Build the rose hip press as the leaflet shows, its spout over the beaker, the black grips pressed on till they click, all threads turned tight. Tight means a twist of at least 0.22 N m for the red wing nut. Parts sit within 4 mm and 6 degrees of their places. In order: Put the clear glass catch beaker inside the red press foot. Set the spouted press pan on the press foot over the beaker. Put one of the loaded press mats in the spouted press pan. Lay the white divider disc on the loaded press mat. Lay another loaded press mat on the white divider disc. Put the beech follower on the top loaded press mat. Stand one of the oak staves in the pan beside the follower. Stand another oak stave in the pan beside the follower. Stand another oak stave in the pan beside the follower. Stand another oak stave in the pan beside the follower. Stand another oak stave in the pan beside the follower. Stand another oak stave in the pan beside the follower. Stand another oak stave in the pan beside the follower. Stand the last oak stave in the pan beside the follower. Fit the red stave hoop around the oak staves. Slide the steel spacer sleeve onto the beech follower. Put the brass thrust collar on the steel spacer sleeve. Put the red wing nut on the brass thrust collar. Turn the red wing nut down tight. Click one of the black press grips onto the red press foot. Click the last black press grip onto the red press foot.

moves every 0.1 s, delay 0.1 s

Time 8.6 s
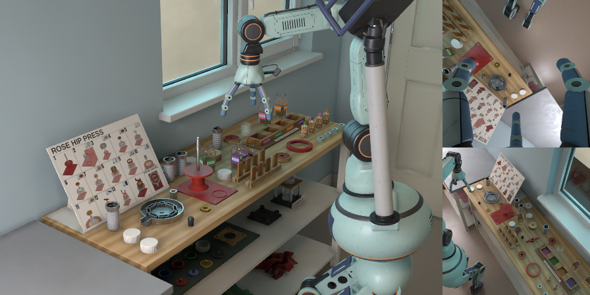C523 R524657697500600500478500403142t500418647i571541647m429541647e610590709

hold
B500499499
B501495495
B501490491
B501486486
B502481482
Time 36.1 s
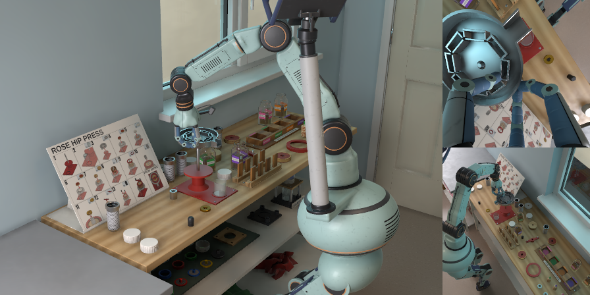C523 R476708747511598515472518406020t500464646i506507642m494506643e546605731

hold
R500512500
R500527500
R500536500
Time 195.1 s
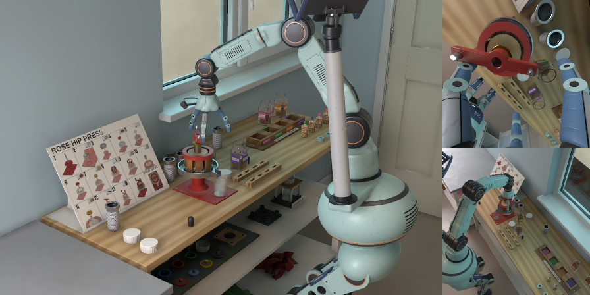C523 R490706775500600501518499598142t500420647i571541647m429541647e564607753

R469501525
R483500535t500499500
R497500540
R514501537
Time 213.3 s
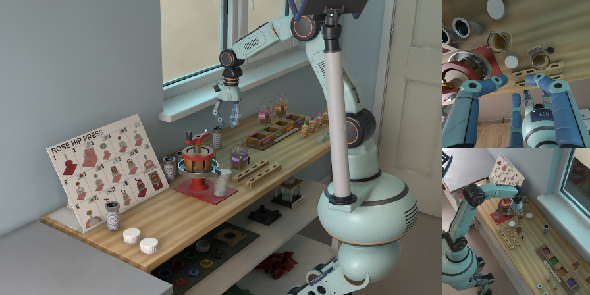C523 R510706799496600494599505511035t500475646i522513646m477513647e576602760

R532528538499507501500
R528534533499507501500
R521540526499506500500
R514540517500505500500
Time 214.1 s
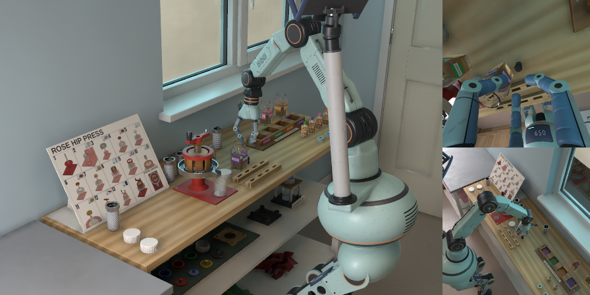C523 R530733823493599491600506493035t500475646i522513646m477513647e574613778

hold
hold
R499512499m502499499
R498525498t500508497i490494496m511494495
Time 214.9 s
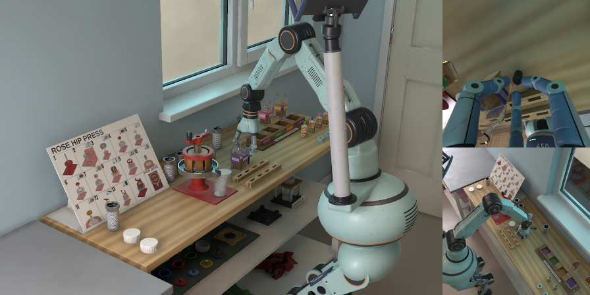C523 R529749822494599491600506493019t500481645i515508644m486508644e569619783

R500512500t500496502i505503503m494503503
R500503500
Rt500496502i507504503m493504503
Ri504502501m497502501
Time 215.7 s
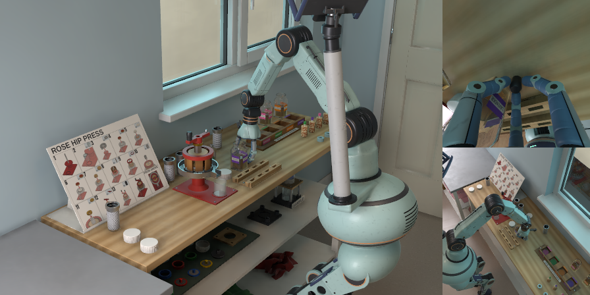C523 R529753822493599491600506493024t500481647i517510646m482510646e567623785

Rt500505500i496498500m504498500
Rt500501500i498499500m504498500
Rt500508496i490494495m510494495
Rt500516491i480488487m520488487
R500499500t500523486i472484479m528484479
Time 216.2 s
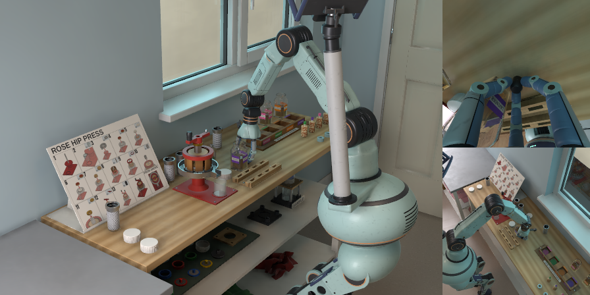C523 R529753822493599491600506493017t500484647i515509647m485508647e567622785

R500489500m527485480
R500477500m526485481
R500463500500498500500
R500453499500497500500
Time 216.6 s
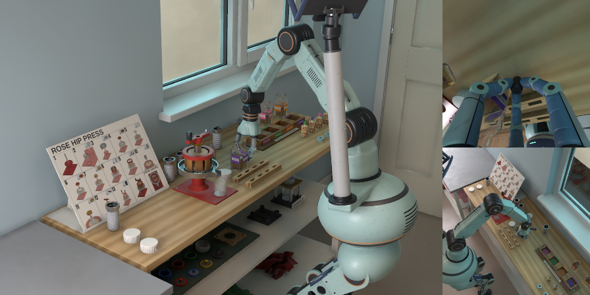C523 R529748822493599491600506493014t500486646i514509646m487508646e569620783

R497447496500496500500
R493446491499496499500
R486450483499495499500
R478455474500493500500
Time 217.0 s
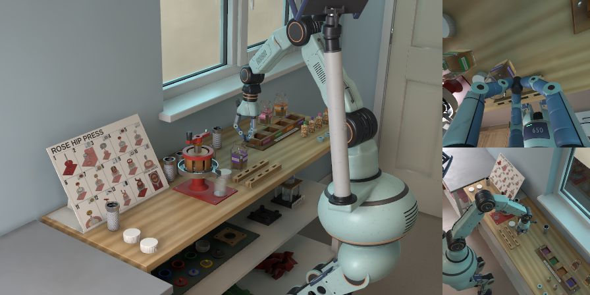C523 R528726820494599491600506498014t500486646i513509646m487508646e575609774

R472463467500492500500
R468471463499492500500
R466478461499492500500
R464481459500491500500
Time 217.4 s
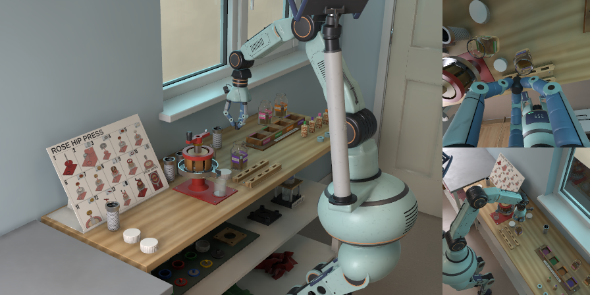C523 R518710809495599491599506508014t500486646i513509646m487508646e577603763

R464483458500491500500t500520488i474483480
R465483459499492500500
R466484461499492500500
R468485464499493500500
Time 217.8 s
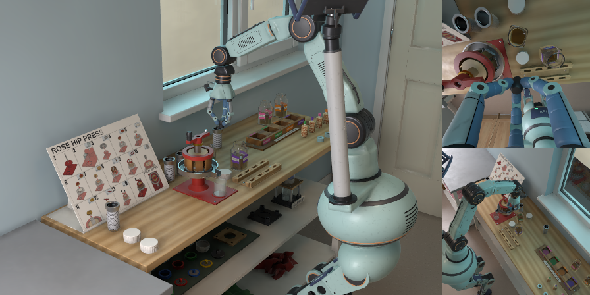C523 R501701788497599490597505523014t500486646i514508646m487508646e573603757

R475488471499494501500
R482491479499495501500
R491495489
hold
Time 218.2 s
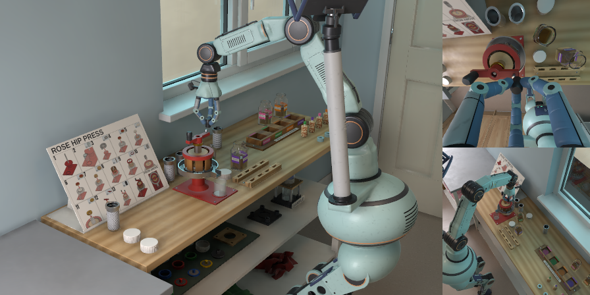C523 R490695775497599490595506532014t500486646i514508646m487508646e569604754

hold
hold
R498503501502500499500t500530479i464478466m536480467
R497505501504500498500t500534474i460475457m540477458
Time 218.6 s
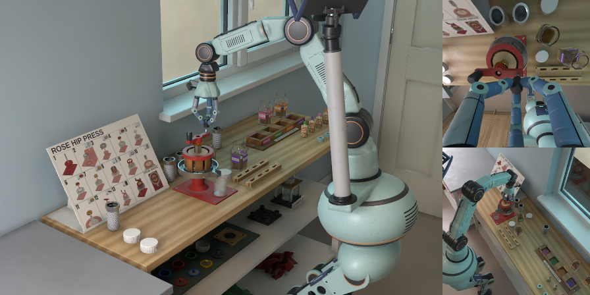C523 R489695774497599489594506532014t500486646i514508646m487508646e568605753

R498506500503500499500t500535473i459475456m540477457
R500506500m540477458
R500506500t500534474
R500506500
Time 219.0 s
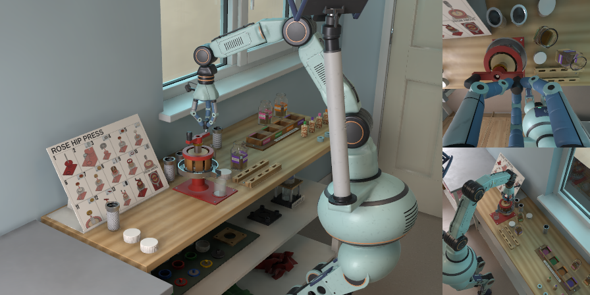C523 R488697774499600493595503532013t500486645i514508645m488508645e567605753

R500505500
R500505500
hold
hold
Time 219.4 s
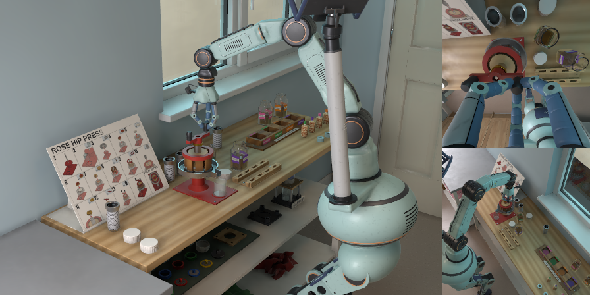C523 R488700774499600493595503532013t500487645i513508645m488508645e566606753

hold
R500504501
R500508501
R499509500
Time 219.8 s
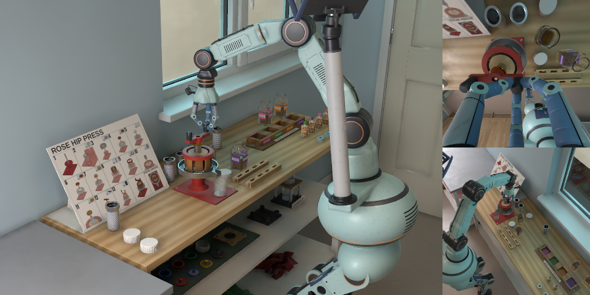C523 R488700774499600493595504532013t500487645i513508645m488508645e566606753

R499511500
R499512501500500499500t500534474i459476458
hold
hold
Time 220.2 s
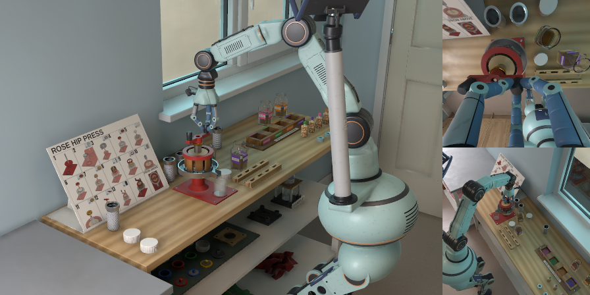C523 R488701774498600493595504532013t500487645i513509645m487508644e566606753

R499507501
R499503501
R499500501
R500497501
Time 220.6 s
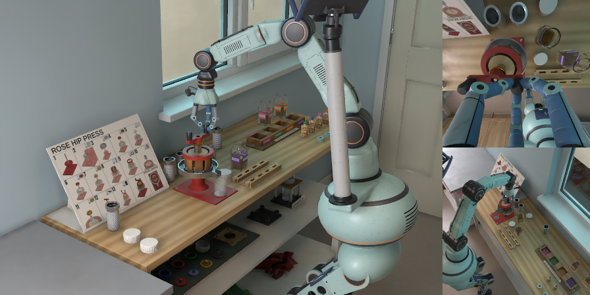C523 R488701774499600493595503532013t500487645i513509645m487508645e566606753

R500496501
hold
hold
R500500500
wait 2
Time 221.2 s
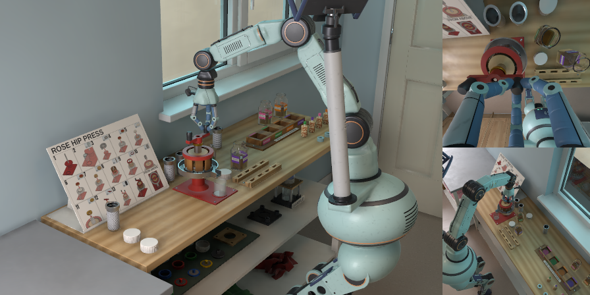C523 R488701774499600493595503532013t500487645i513509645m487508645e566606753

hold
Rt500522486i471483478m528483478
Rt500504498i494496497m506497497
Rt500498500i501501500m499501500
R500500500t500497500i503502500m498502500
Rt500492500i506504500m494504500
Rt500481500i516508500m485509500
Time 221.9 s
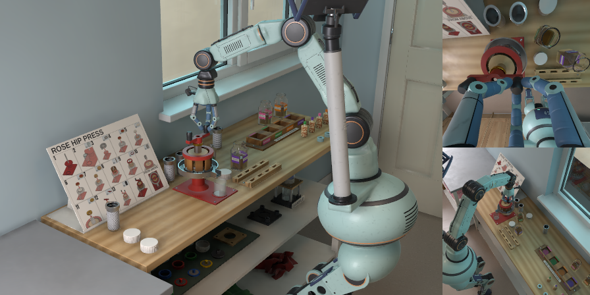C523 R489701774499600493595503532019t500484645i515510646m485509646e566606753

Rt500483501i514507501m485508501
Rt500490501i509504501m490505501
Rt500497501
hold
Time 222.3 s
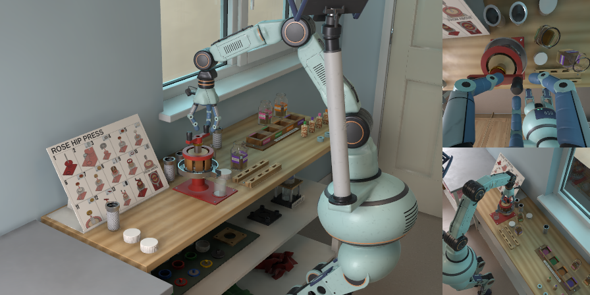C523 R489701774499600493595503532051t500466646i529517646m471517646e566606753

R500495500
R501482500
R508472498501500500500
R525471492502500500500
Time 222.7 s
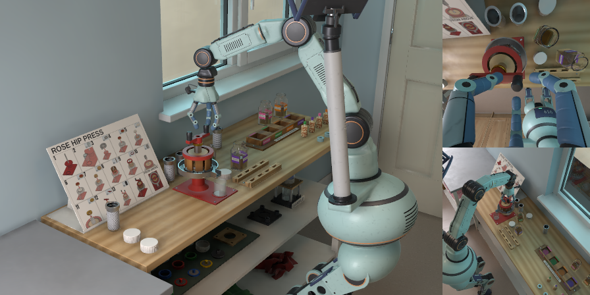C523 R489697774499600493595503532052t500466647i529517647m471517646e567605753

R539474487502500499500
R547479485502500499500
R549483484502500499500
R547486485502500499500
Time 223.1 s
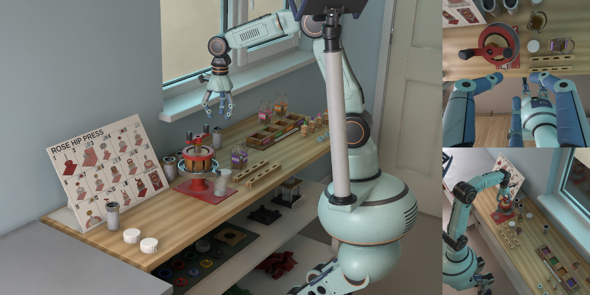C523 R504686770499600496595502532052t500466647i529517647m470517646e583596747

R541489486502500499500
R532492489502500499500
R521494493
R510497497
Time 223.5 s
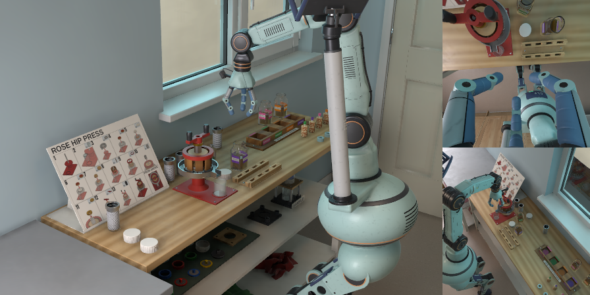C523 R520681764499600500595501532052t500466647i529517647m470517646e602591741

hold
hold
hold
hold
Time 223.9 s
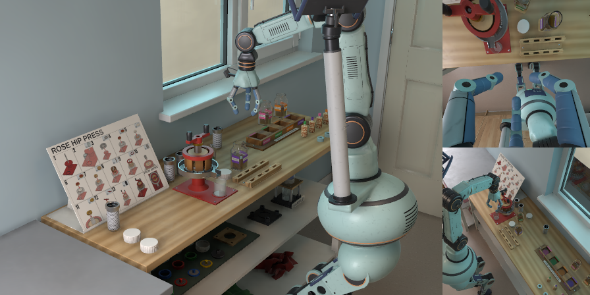C523 R524680763500600500595500533052t500466647i529517647m470517646e604590741

hold
hold
hold
hold
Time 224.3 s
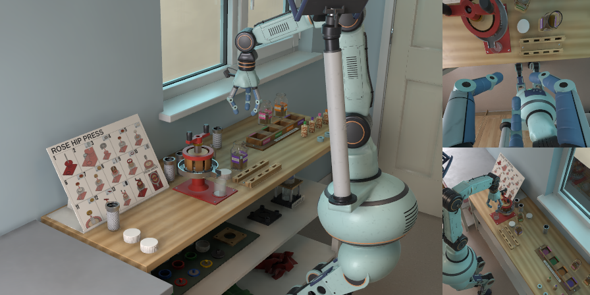C523 R524680763500600500595500532052t500466647i529517647m470517646e604590741

hold
hold
hold
hold
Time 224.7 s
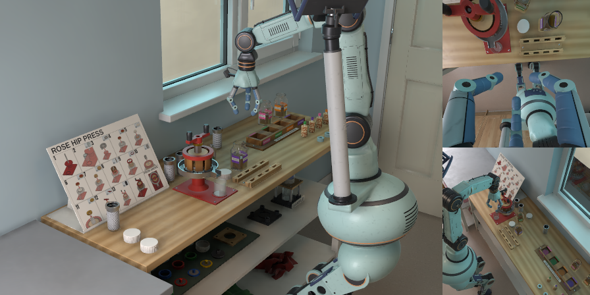C523 R524680763500600500595500532052t500466647i529517647m470517646e604590741

done
